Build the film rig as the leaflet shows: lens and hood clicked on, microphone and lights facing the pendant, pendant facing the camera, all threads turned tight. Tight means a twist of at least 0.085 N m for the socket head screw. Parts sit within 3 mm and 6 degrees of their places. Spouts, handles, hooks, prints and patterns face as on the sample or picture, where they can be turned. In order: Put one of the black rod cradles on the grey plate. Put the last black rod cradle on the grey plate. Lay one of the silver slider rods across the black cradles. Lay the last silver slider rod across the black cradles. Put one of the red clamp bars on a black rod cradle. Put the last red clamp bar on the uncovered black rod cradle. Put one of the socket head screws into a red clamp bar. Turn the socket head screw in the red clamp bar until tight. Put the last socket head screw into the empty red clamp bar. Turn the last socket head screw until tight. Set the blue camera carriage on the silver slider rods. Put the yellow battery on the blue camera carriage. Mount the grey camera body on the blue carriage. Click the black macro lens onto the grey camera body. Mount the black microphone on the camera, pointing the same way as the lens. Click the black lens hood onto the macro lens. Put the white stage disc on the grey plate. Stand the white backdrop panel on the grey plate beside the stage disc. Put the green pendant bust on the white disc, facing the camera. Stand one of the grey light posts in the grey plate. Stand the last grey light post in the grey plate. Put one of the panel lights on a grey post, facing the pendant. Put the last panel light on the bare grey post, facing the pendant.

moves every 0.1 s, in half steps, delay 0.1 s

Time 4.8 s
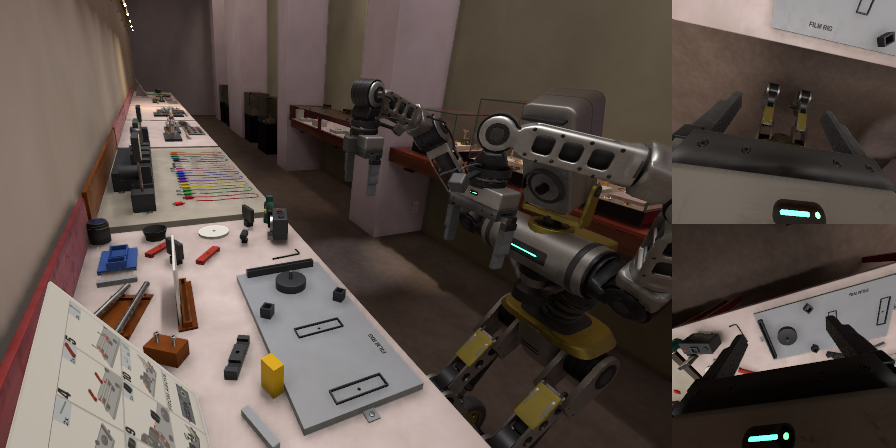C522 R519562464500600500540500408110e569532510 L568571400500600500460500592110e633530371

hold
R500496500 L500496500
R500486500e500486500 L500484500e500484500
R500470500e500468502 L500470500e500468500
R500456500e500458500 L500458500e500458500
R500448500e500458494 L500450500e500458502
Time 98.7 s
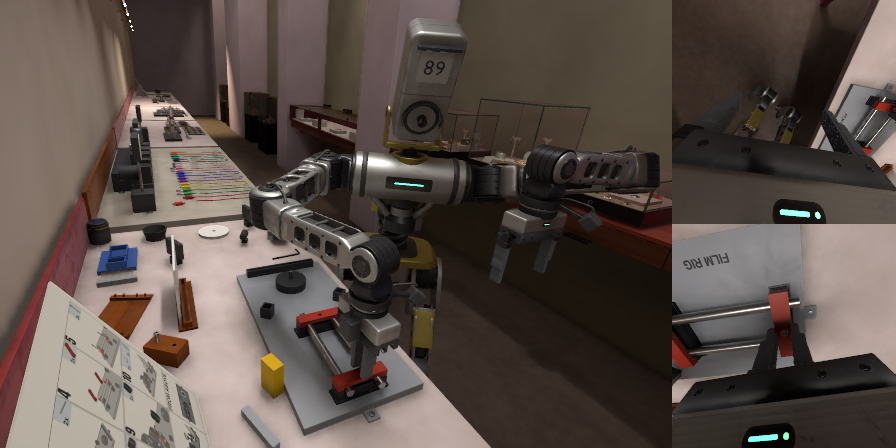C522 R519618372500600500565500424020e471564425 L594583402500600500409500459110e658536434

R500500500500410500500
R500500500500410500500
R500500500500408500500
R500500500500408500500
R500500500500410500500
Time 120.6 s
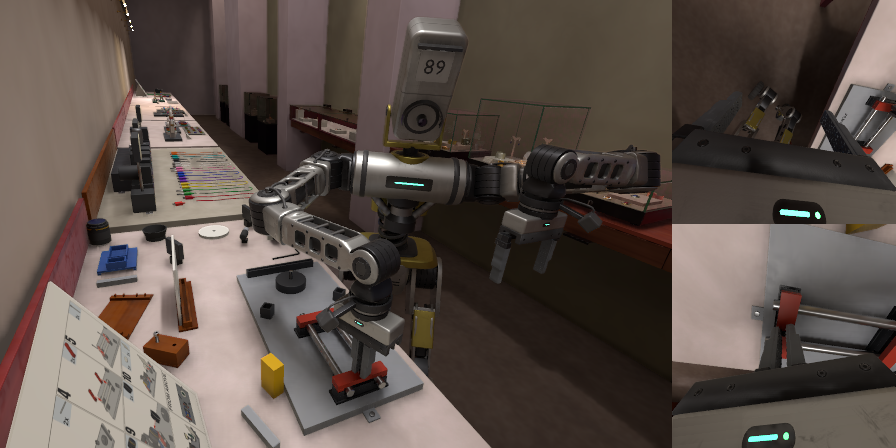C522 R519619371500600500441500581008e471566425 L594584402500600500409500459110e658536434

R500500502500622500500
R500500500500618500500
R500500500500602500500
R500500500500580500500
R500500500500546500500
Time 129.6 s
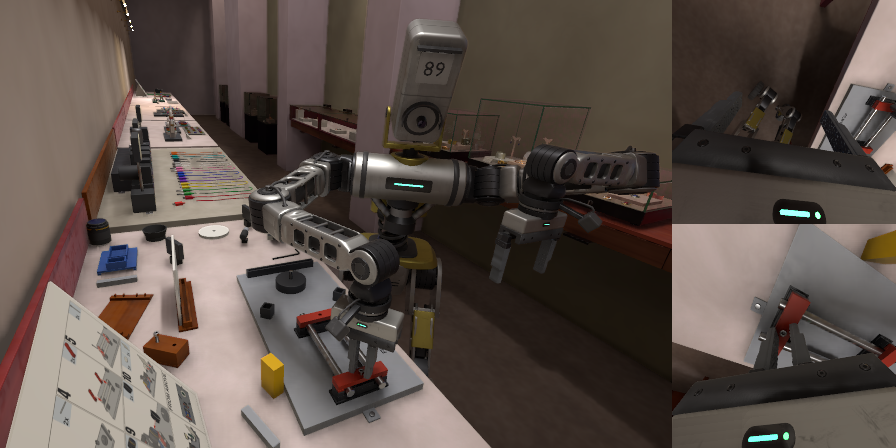C522 R519619371500600500414500550009e471566425 L594584402500600500409500459110e658536435

R498500502500612500500
R498500500502610500500
R498500500502598500500
R498500500500578500500
R500500500500546500500
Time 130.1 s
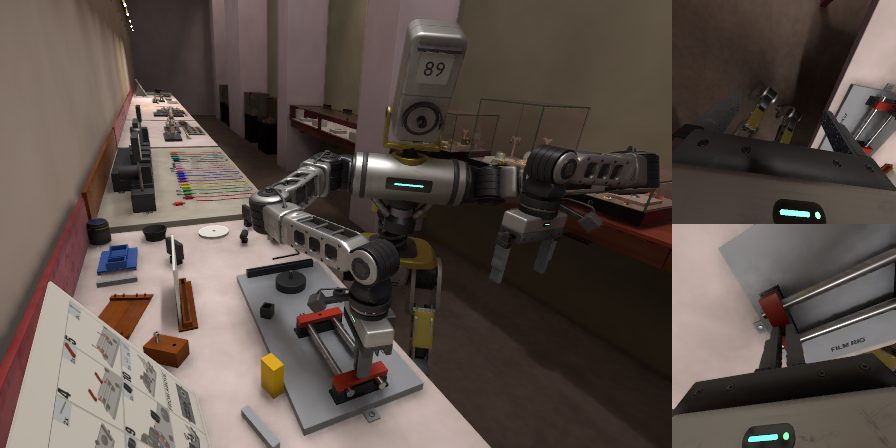C522 R519619371500600500488500599008e471567425 L594583402500600500409500459110e658536435

hold
R500500500500504500500
hold
hold
R500500500500528500500
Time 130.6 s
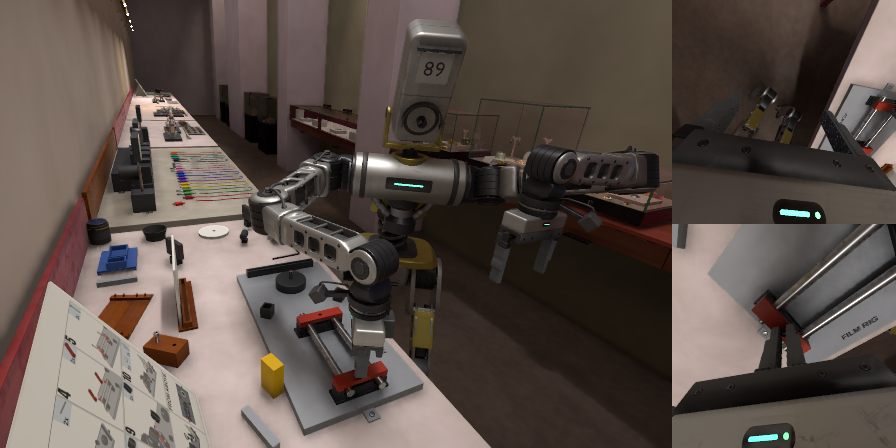C522 R519619372500600500502500600008e471567425 L594583402500600500409500459110e658536435

R502500500500556500500
R500500500500568500500
R500500500500564500500
R500500500500540500500
R500500500500514500500
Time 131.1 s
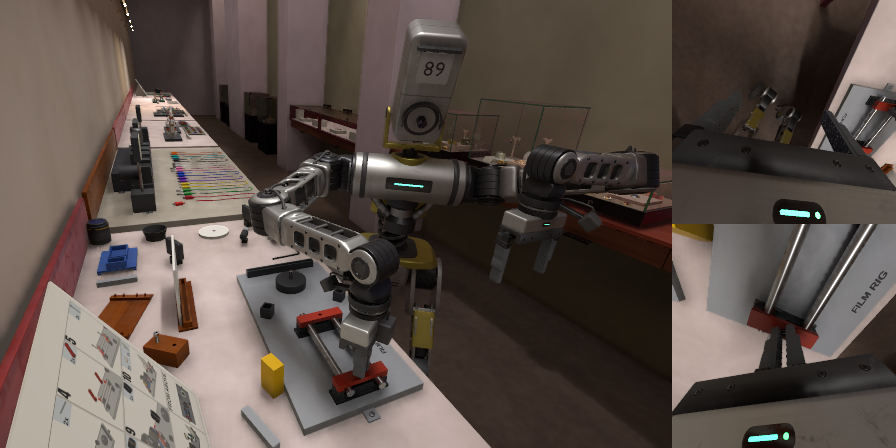C522 R519619372500600500549500587008e471568425 L594583402500600500409500459110e658536435

hold
hold
R500500500500500500515
hold
R500490500
R498474500
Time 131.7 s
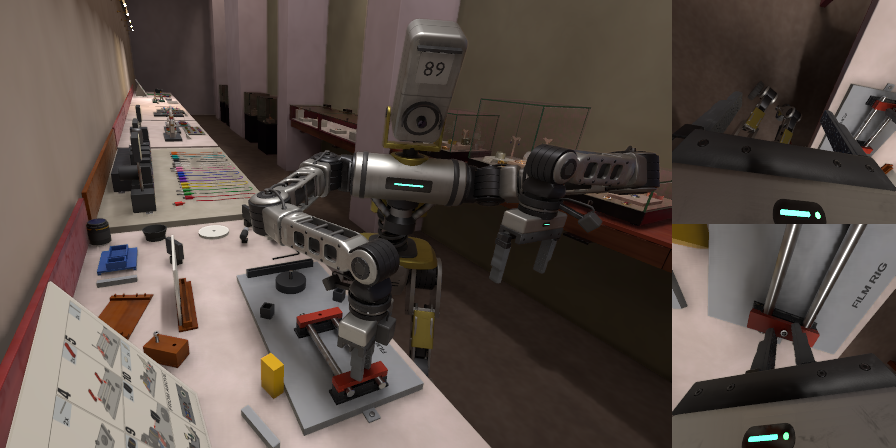C522 R519619372500600500551500586023e471567425 L594583402500600500409500459110e658536435

R486456504500496500500
R470444505500492500500
R440440510500484500500
R410444515500476500500
R389456521500472500500
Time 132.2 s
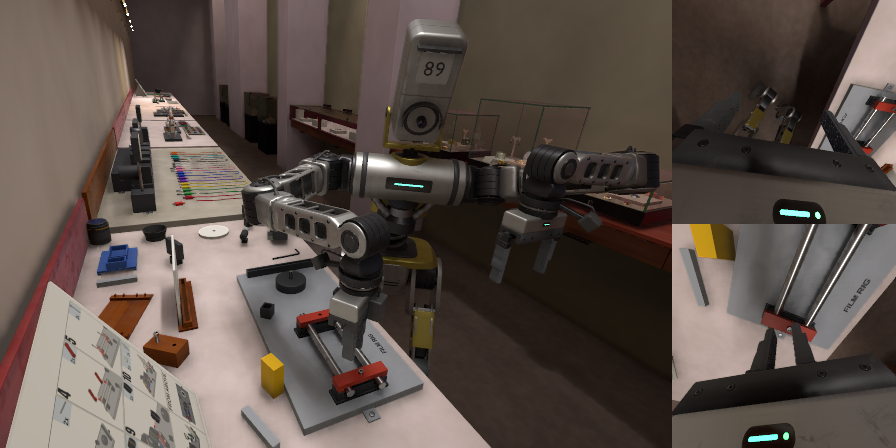C522 R509606373500600500543500590023e462561430 L594584402500600500409500459110e658536435

R381466523500472500504
R379476523502470500500
R379480521502468500506
R377484521500468502500
R375490522500470502500
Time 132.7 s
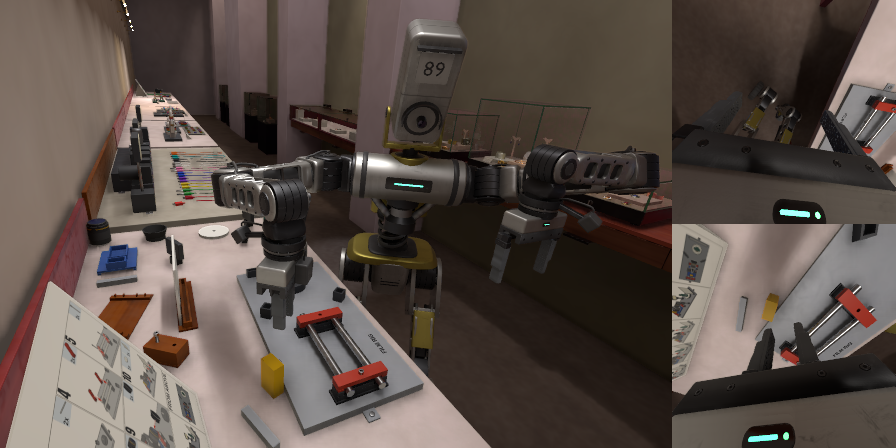C522 R481598379501600500519500598029e447559440 L594583402500600500409500459110e658537435

R377494523500470500500
R377498523500468500505
R377504523500468502500
R377510523500468502500
R381518521500470500500
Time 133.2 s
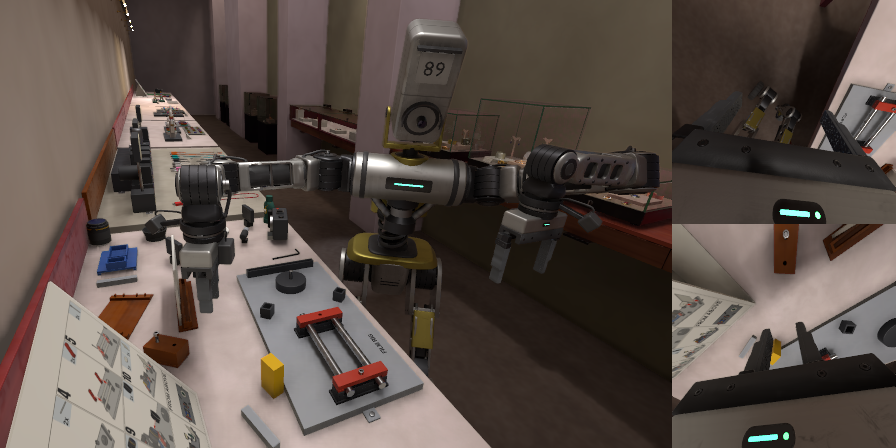C522 R447597385500600500490500599034e435559454 L594583402500600500409500459110e658537435

R391526519500472500500
R418536514500478502500
R446542510500486502500
R474538505500492502500
R492528502
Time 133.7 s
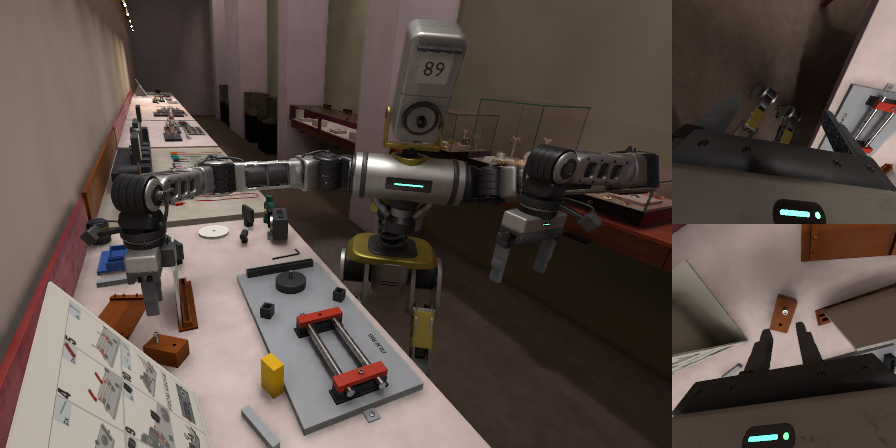C522 R421606390500600500468500595034e431562460 L594583402500600500409500459110e658536435

R500516500
hold
hold
hold
hold
R500512500
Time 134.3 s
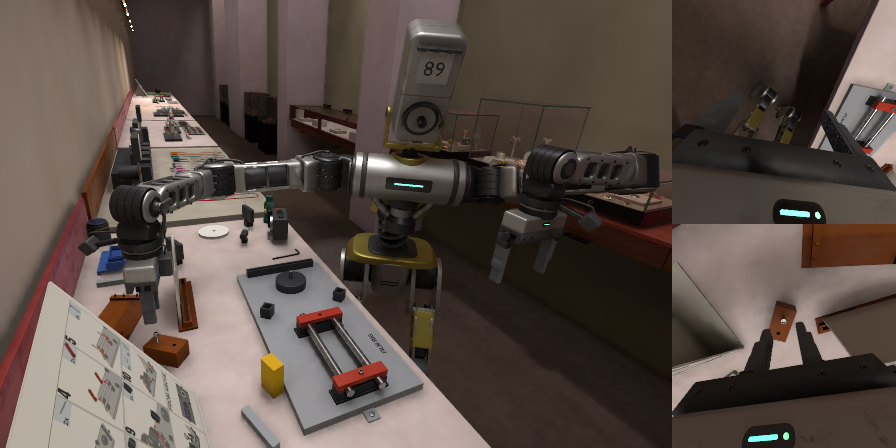C522 R421609390499600500467500595034e431563461 L594583402500600500409500459110e658536435

R500526500
R500538500e498502500
R500540498e500504500
R500536498
R502530500
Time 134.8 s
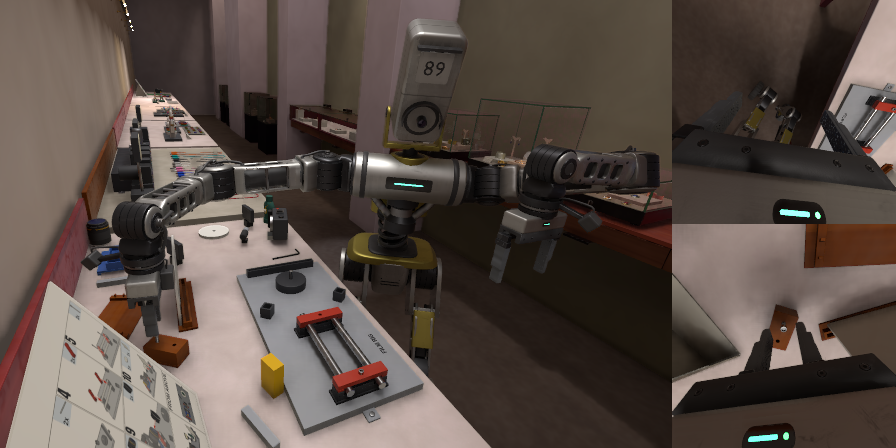C522 R421618389500600500467500595034e431564461 L594583402500600500409500459110e658536434

R500518500
hold
R500500500
R500500500500500500467
hold
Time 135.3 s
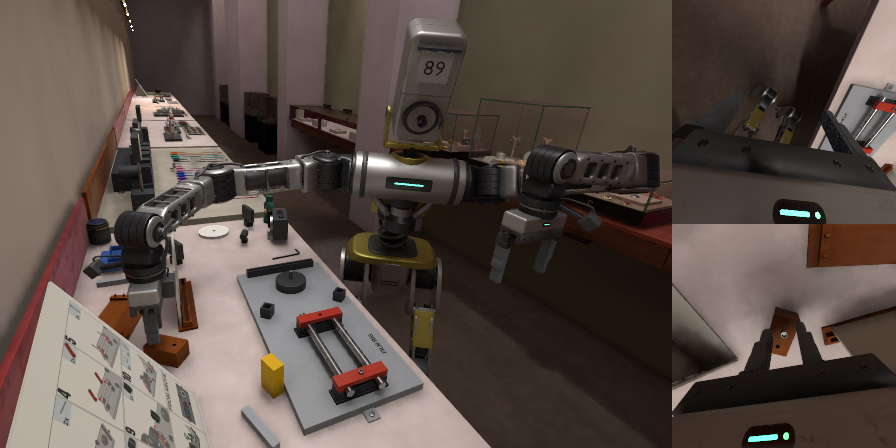C522 R421620390500600500467500595022e431565461 L594583402500600500409500459110e658536434

hold
hold
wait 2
R500488500
R500476500
R500464500
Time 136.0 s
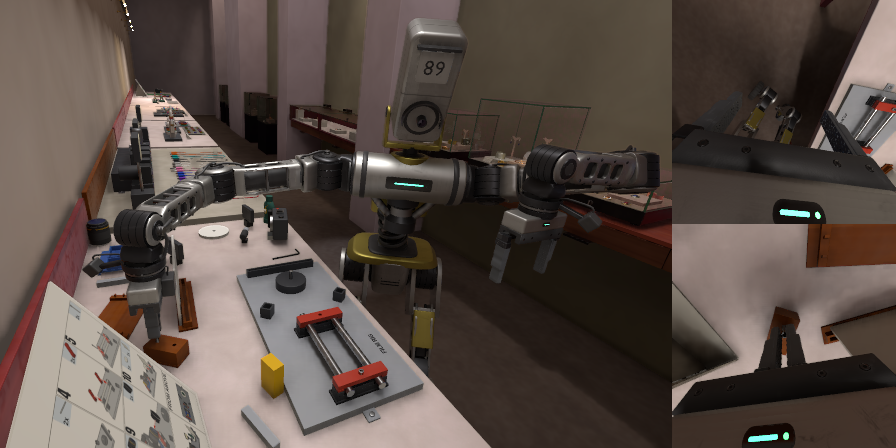C522 R421618389500600500467500595009e431564461 L594583402500600500409500459110e658536434

R500456500
R504450502500498500500
R512448504500494500500
R536444511500480500500
R564442518502466500500
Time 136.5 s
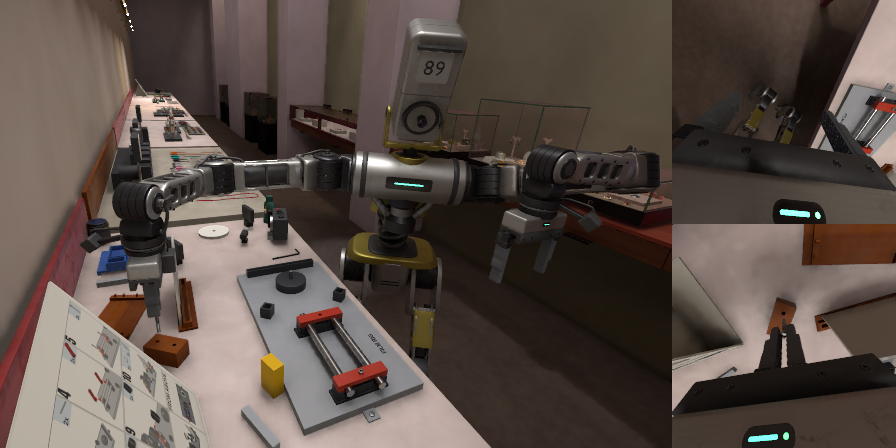C522 R425604391499600499461500592009e431560462 L594583402500600500409500459110e658536434

R589448525502452500500
R605460531500442498500
R615470533500438498500
R619480535502436498500
R621488535502434498500
